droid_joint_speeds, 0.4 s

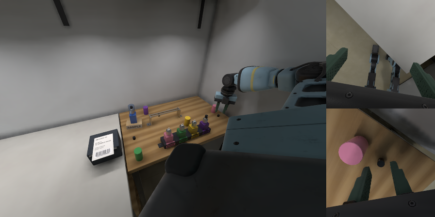R joints 88 118 -83 83 109 -70 41, 182 -762 47, 1 0 -100, -98 -19 -1, 34. L joints 151 34 -90 105 118 -99 73, 442 134 272, 0 0 -100, 0 -100 0, 110. Torso joints 342. Head -57 34. Camera 183 -74 461, 45 -69 -57, -84 -54 0

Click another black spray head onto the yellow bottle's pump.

[0.01, -0.02, -0.05, -0.01, 0.00, 0.04, 0.00, 0.69, 0.00, 0.00, 0.00, 0.00, 0.00, 0.00, 0.00, 0.00, 0.000, 0.00, 0.00]
